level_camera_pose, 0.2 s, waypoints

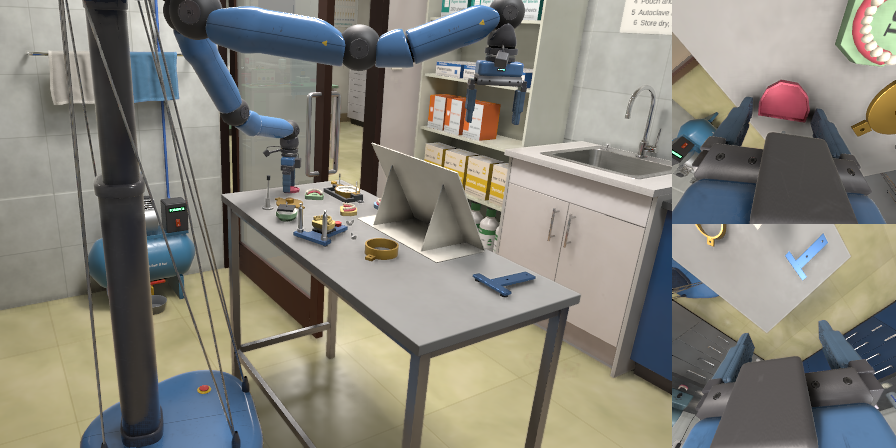R 362 196 1286, 0 100 0, 100 0 -5, 94. L -161 628 2152, 0 100 0, -11 0 -99, 85. Base. Camera 648, 1 34 94, 100 -4 0
R591549571500600500600500495094 L460657788500600500489500401085 B500500500

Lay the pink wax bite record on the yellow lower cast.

R591549571502600500600498495094 L460658788500600500489500401085
